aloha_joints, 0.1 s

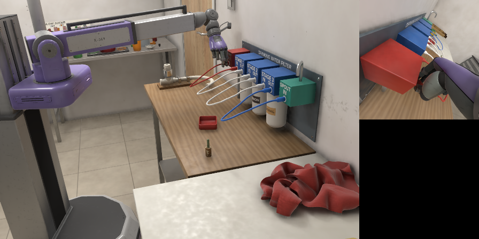R joints -30 92 269 -37 -97 108, 759 271 986, 12 2 -99, 20 -98 0, 6, tips 13 40 121, 23 61 123, 6 59 123, -8 29 64, -17 31 57. Torso joints 660. Base. Camera 683 -1296 1415, -9 91 -41, 100 7 -6
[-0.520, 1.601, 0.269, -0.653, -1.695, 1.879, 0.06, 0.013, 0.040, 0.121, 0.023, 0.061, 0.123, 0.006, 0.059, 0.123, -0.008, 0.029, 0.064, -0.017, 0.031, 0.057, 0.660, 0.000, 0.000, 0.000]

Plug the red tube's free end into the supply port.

[-0.522, 1.599, 0.280, -0.653, -1.688, 1.879, 0.00, 0.025, 0.087, 0.082, 0.018, 0.030, 0.108, 0.004, 0.030, 0.104, -0.008, 0.029, 0.063, -0.017, 0.031, 0.057, 0.660, 0.000, 0.000, 0.000]
